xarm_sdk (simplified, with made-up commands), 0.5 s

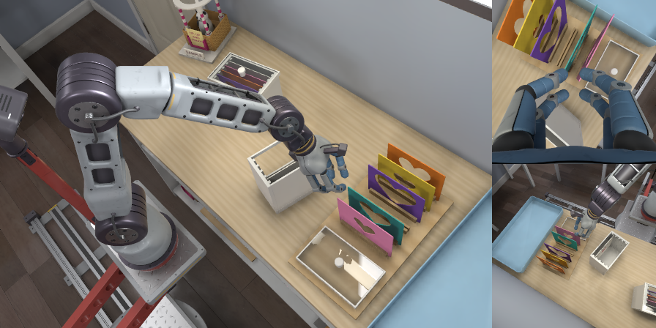R 722 -322 220, 21 -35 -91, -86 -51 0, 16, tips 18 -16 146, 18 16 147, -18 16 146, -18 -16 146. Base. Camera 331 -719 1195, 24 51 -83, 72 -67 -21
arm.set_servo_cartesian([721.6, -322.3, 219.8, -179.8, -24.3, -59.5])
arm.set_gripper_position(109)
arm.move_thumb(18.4, -15.9, 146.4)
arm.move_index(18.4, 16.2, 146.8)
arm.move_middle(-18.4, 15.7, 146.4)
arm.move_ring(-18.4, -16.2, 146.3)
base.move(0.0, 0.0, 0.0)

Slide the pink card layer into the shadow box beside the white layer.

arm.set_servo_cartesian([719.3, -395.5, 211.4, -180.1, -23.9, -80.6])
arm.set_gripper_position(112)
arm.move_thumb(18.4, -16.9, 146.4)
arm.move_index(18.4, 16.2, 146.9)
arm.move_middle(-18.4, 16.4, 146.3)
arm.move_ring(-18.4, -16.3, 146.2)
